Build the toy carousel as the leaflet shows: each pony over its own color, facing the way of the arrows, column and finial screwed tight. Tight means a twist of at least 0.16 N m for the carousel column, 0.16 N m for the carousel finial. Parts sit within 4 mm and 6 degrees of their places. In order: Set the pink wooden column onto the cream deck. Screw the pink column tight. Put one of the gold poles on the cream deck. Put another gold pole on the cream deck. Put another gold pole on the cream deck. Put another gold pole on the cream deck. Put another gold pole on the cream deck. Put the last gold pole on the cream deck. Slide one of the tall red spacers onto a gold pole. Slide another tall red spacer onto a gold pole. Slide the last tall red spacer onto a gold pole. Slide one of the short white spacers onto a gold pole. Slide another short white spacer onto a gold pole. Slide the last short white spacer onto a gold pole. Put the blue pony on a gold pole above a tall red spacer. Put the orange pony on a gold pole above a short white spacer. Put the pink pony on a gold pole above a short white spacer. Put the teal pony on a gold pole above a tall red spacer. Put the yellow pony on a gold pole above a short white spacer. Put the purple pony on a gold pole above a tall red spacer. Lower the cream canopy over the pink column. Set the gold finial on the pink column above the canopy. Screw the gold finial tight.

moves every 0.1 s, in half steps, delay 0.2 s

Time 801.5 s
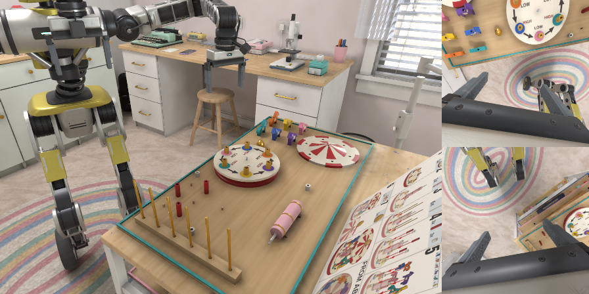C530 R415552441500600500586500550110e353508407 L507580487500600500414500450110e486520556

hold
L487494491
L470484478
L452474464
L440466454
L434464451
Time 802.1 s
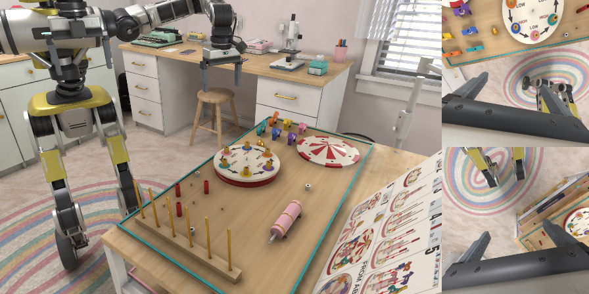C530 R416552441500600500586500550110e353508407 L503577483500600500414500450110e486517554

L432464450
L432464450
L432462450
L434464451
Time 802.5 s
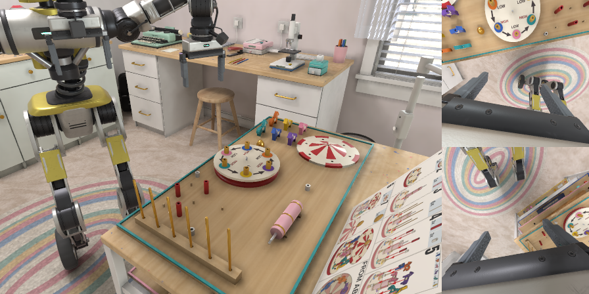C530 R415552441500600500586500550110e353508407 L488570473500600500414501450110e484504545

L440468454
L452474464
L468482475
L484490487
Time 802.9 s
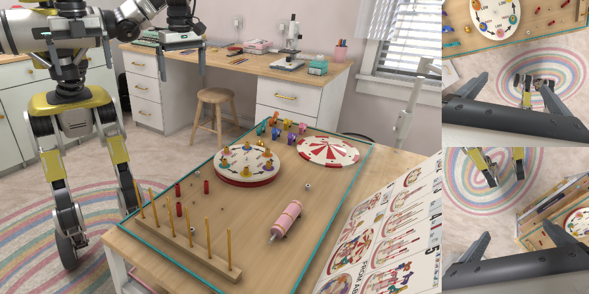C530 R415552441500600500586500550110e353508407 L474562462500600500414501450110e480493534

L495496495
hold
hold
hold
B500500505
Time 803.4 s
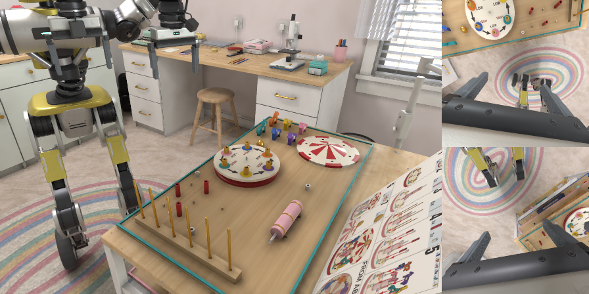C530 R415552441500600500586500550110e353508407 L471560460500600500414500450110e479491530

B500500514
B500500523
L502500502 B500500531
B500500539
B500500548
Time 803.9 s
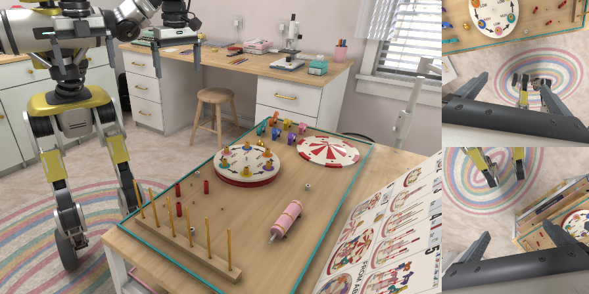C530 R418552443500600500584500554110e356509407 L473560464500600500416500446110e478491534

R502500502 B500500555
B500500561
L500500502 B500500566
B500500571
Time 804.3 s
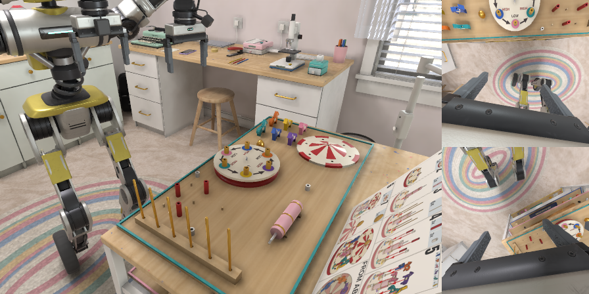C530 R427552451500600500576500565110e371509407 L478560480500600500424500435110e473491550

B500500575
B500500578
B500500580
B500500581
